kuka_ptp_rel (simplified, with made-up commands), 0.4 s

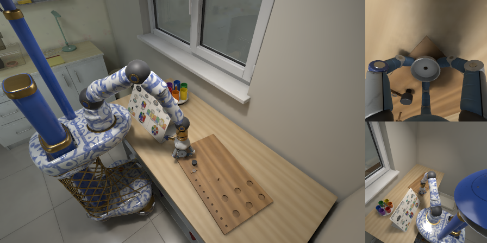R joints 55 50 5 104 -10 26 -47, 351 -352 759, 0 0 -100, 100 8 0, 50, tips 0 -34 139, 28 16 135, -28 15 135. Torso joints 536. Base. Camera -62 -865 1675, 45 55 -70, 78 -63 0

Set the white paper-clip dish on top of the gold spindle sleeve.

PTP_REL {A1 0.30, A2 -2.00, A3 0.32, A4 0.73, A5 0.19, A6 1.24, A7 -0.20}
GRIP(34.3)
SET_thumb({thumb_x 0.0, thumb_y 2.1, thumb_z -3.0})
SET_index({index_x -0.5, index_y -0.2, index_z -2.9})
SET_middle({middle_x 1.3, middle_y -0.5, middle_z -3.2})
